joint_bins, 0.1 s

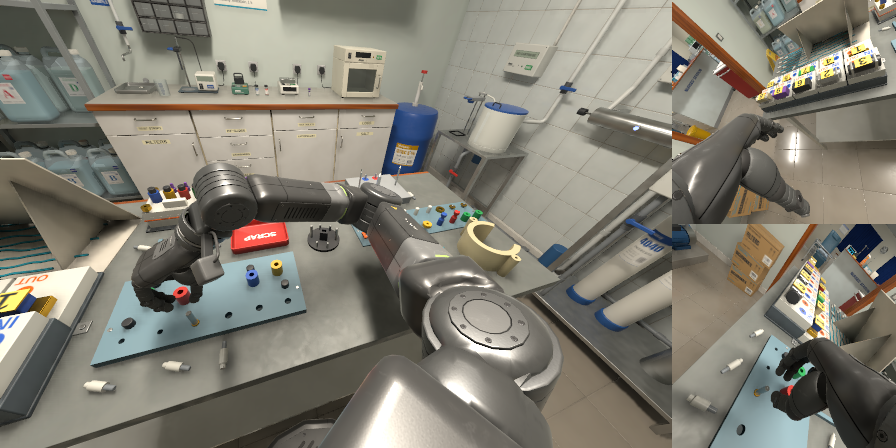R joints 76 42 -60 123 75 -73 16, 415 -54 100, 3 4 -100, 50 86 5, 22, tips 15 29 124, 23 65 125, 6 65 125, -10 40 66, -21 39 60. L joints 74 112 -23 101 110 -96 2, 260 524 329, 0 0 -100, -100 0 0, 96, tips 15 12 123, 21 -106 124, 4 -106 125, -13 -107 122, -28 -104 102. Torso joints 229. Base. Head -48 38. Camera 99 -62 474, 46 -59 -66, -74 -67 8

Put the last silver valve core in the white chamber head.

125 128 127 129 125 130 128 57 128 128 128 128 128 128 128 128 128 128 128 128 128 128 128 128 128 128 128 128 128 128 255 128 128 128 128 128 128 128 128 128 128 128 128 128 128 128 128 128 128 128 128 128
